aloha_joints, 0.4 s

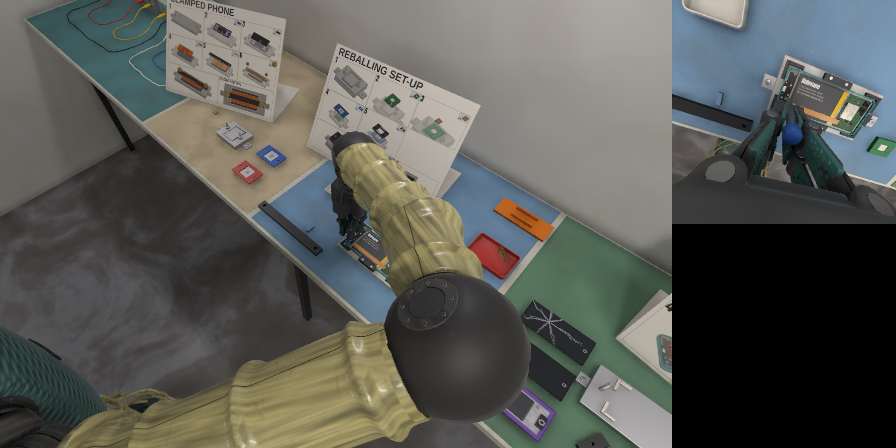R joints 134 46 32 106 -65 -63 -127, 717 -339 91, -1 0 -100, -24 -97 0, 8. Torso joints 548. Base. Camera 218 -550 856, 52 26 -81, 44 -90 -1
[2.339, 0.807, 0.562, 1.854, -1.143, -1.096, -2.221, 0.07, 0.548, 0.000, 0.000, 0.000]

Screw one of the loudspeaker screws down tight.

[2.358, 0.767, 0.520, 1.847, -1.103, -1.059, -1.944, 0.06, 0.548, 0.000, 0.000, 0.000]
